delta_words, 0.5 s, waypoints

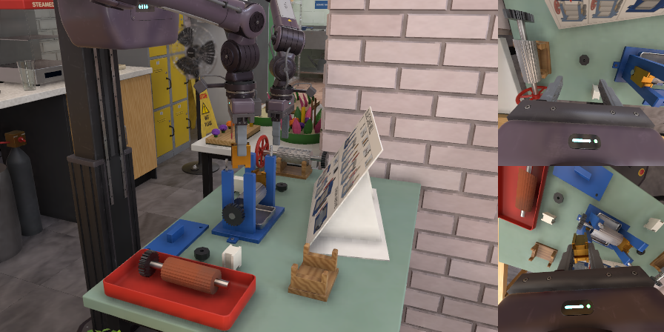R -19 313 966, 0 100 0, -14 0 99, 26. L 96 382 1284, 0 100 0, -38 0 -92, 70. Base. Camera 552, 0 35 94, 100 0 0

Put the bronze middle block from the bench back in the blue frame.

R left 4 up 16 away 32 cw 31 close 26 L right 59 down 46 away 139 ccw 1 B500500500
